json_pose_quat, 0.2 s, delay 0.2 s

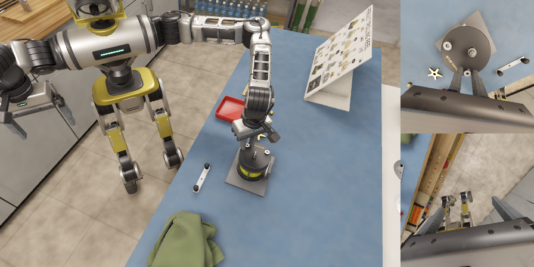R 344 -211 309, 0 0 -100, 0 -100 0, 110. L 483 327 123, 0 0 -100, -2 -100 0, 22. Base. Camera 862 25 793, -57 21 -79, 36 93 -2
{"right": {"position": [0.344, -0.211, 0.309], "rotation": [0.000, -1.000, 0.000, 0.000], "gripper": 0.110}, "left": {"position": [0.483, 0.327, 0.123], "rotation": [0.000, -1.000, 0.008, -0.001], "gripper": 0.022}, "base": [0.000, 0.000, 0.000]}

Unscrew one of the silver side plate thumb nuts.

{"left": {"position": [0.483, 0.328, 0.123], "rotation": [0.001, -0.894, 0.448, -0.002]}}
